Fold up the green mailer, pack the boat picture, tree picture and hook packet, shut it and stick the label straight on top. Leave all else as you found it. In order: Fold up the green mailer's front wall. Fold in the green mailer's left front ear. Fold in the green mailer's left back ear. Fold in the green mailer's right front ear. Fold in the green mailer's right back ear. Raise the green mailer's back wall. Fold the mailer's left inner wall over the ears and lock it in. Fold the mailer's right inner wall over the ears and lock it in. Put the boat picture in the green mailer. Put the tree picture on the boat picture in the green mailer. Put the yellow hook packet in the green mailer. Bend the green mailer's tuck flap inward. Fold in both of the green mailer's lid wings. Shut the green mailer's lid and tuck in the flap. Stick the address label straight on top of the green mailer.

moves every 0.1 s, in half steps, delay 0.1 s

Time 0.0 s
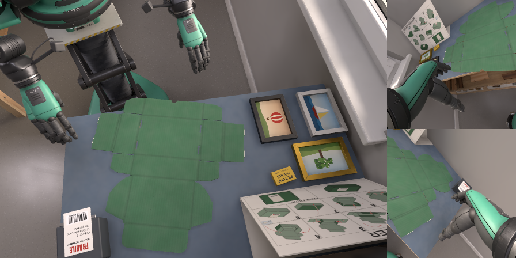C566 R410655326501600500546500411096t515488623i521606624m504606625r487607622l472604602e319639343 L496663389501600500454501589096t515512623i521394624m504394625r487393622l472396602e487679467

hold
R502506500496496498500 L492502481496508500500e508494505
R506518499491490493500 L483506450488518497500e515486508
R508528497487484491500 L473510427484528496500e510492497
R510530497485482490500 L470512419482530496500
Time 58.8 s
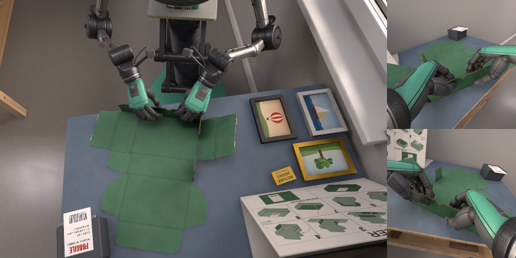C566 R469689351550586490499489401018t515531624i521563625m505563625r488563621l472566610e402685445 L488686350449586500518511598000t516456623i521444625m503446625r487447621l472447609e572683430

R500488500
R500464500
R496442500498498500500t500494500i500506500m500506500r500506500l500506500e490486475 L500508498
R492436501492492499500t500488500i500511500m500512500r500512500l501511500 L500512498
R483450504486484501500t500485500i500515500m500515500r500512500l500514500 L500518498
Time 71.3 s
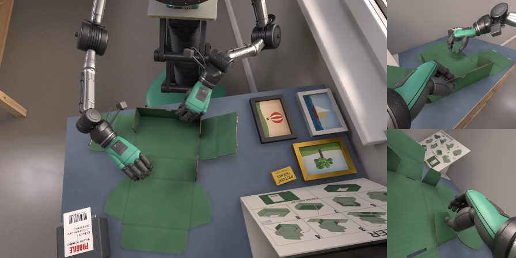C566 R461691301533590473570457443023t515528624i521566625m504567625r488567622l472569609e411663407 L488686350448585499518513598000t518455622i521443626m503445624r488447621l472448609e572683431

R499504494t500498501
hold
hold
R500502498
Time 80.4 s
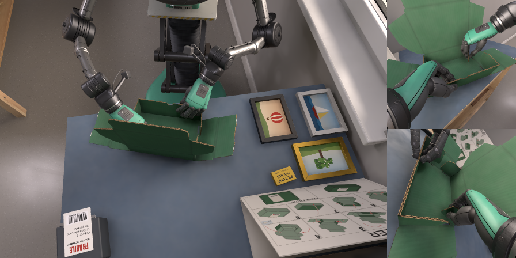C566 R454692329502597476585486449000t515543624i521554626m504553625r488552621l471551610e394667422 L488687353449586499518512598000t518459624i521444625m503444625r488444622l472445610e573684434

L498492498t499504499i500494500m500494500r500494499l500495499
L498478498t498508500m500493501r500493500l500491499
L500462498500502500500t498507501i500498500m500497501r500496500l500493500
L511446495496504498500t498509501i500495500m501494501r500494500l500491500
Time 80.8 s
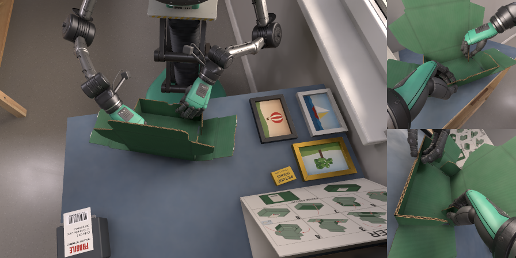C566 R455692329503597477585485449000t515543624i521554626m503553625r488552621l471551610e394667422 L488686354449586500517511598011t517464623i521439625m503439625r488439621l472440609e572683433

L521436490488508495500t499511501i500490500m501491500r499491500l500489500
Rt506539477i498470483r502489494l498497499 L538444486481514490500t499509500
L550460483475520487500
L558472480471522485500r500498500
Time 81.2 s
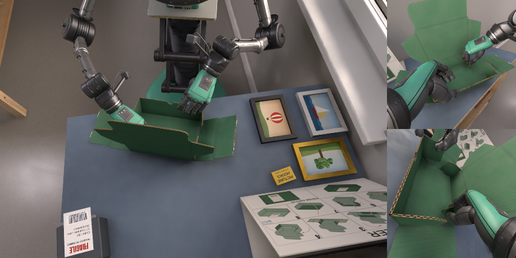C566 R455692328503597477585485449000t515543624i521554626m503553625r488551621l471551610e394667422 L491676353451587497521515596028t516474624i521431625m504431625r488431621l472429609e575680428

L559474478469522485500
L560476480469522485500
L560478480469522485500
L560478480469522485500
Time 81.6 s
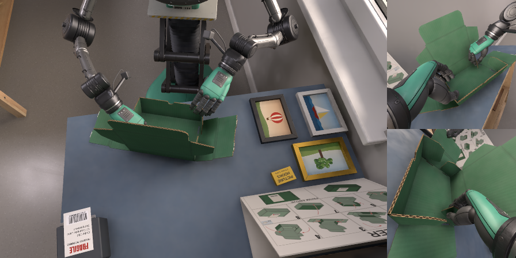C566 R455692328503597477585485449000t515542624i521554626m503553625r489551621l472551610e394667422 L504669348460590484540532586035t515478624i521428625m504428625r487428621l472426609e586673430

L561480478469524487500
L561486476473526491500
L561492474476526496500
L561502470480528500500
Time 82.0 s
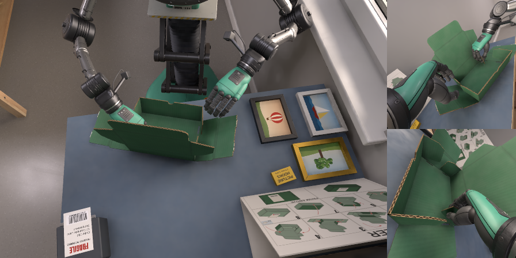C566 R455692328503597477585485449000t515542624i521554626m503553625r489551621l472551610e394667422 L517665344464589472556545570035t515478624i521428625m504428625r487428621l472426609e596666435

L562510468483530504500
L562520464487534509500
L562524460489536513500
L561528458490538515500
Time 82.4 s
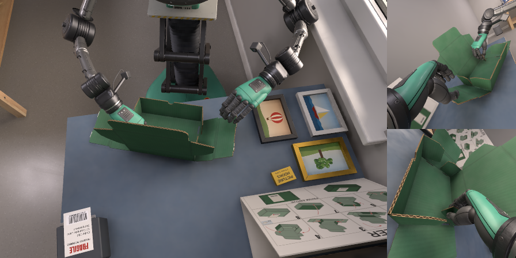C566 R455692329503597477585485449000t515542624i521554626m503553625r489551621l472551610e394667422 L529666338456585470568553551035t515478624i521428625m504428625r487428621l472426609e598664436

L559528458490538515500
Rt506538477m502492496r500490493l499497499 L557530458490538515500
L554528459493536513500
L535520471495524510500
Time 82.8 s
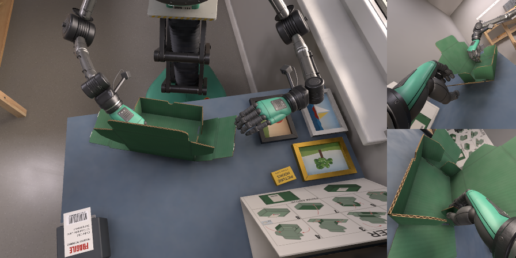C566 R455692328503597477585485449000t515542624i521554626m504553625r488551621l472551610e394667422 L541670330440577478572564528035t515478624i521428625m504428625r487428621l472426609e590667425

R500522504
hold
hold
hold
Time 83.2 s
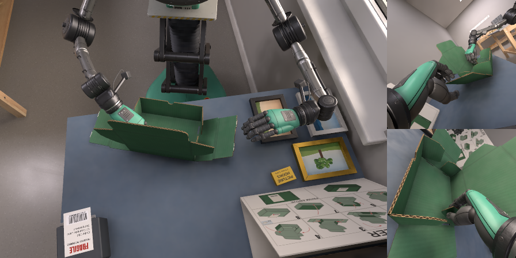C566 R455692328503597477585485449000t515542624i520554626m505553625r486551620l472551610e394667422 L545672327435574483571568519035t515478624i521428625m504428625r487428621l472426609e586665418

Rt507538478m500493497r503490495l500497499
L498502496
hold
hold
L500502498
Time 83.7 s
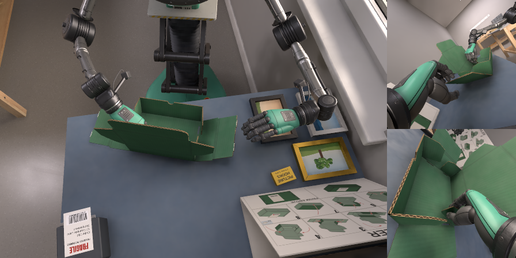C566 R455692329503597477585485449000t515542624i520554626m505553625r488551620l472550610e394667422 L545672326435574483572567519035t515478624i521428625m504428625r487428621l472426609e586665418

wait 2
Le494508499
Le478518496
Le465526492
Le457524490
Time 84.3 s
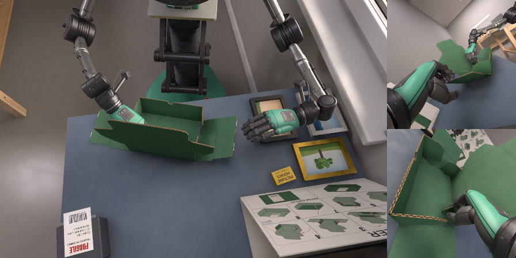C566 R455692329503597477585485449000t515542624i520554626m505553625r488551620l472550610e394668422 L545672326435574482572567519035t515478624i521428625m504428625r487428621l472426609e584667417

L498504500e457522488
Le469514491
hold
Rr502490494l500496498
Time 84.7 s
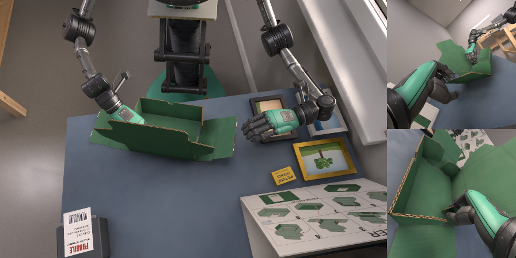C566 R455692329503597477585485449000t515542624i520554626m505553625r488551620l472550610e394667422 L545673326435574482572567519035t515478624i521428625m504428625r487428621l472426609e576671415

L500500498
hold
hold
Rr500491494 L496530496
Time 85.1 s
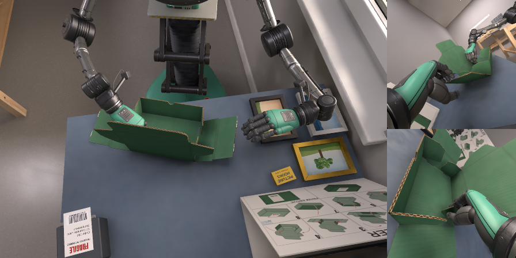C566 R455692328503597477585485449000t515542624i520554626m505553625r490551620l472550609e394667422 L545673326435574482572567519035t515478624i521428625m504428625r487428621l472426609e576671415

L493556493502502500500t500503500i500497500m500497500r500497500l500497500
L478556496502504500500t500508500i500493500m500492500r500493500l500492500
L464532500500504500500t500503500i500498500m500497500r500497500l500497500
L451512503500504498500t500506500i500495500m500494500r500494500l500495500
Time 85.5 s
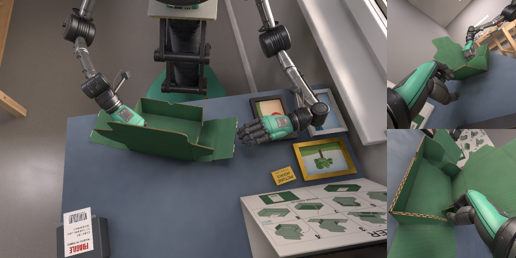C566 R455692329503597477585485449000t515542624i520554626m505553625r489551619l472550609e394667422 L542681326435574484572567518044t515483624i521423625m504423625r487423621l472421609e574672415

L447498505500506498500t500509500i500491500m500491500r500491500l500491500
L447482507500506500500t500510500i500489500m500490500r500490500l500490500
L451470507t500501500i500499500m500499500r501500500l501500500
Rr500492495l501496498 L457468510504496502500t500503500i500498500m500498500r500498500l500499500
